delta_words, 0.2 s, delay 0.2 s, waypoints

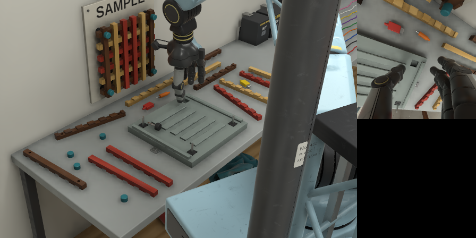R 40 759 1315, 7 99 15, 37 -17 91, 65, tips 0 -41 185, 30 63 186, 0 46 186, -30 63 186. Camera 1676, 1 56 83, 100 -2 0

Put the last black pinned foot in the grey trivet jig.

R right 0 ccw 1 tipleft 1 open 88t500450492i500561473m500544492r500561472
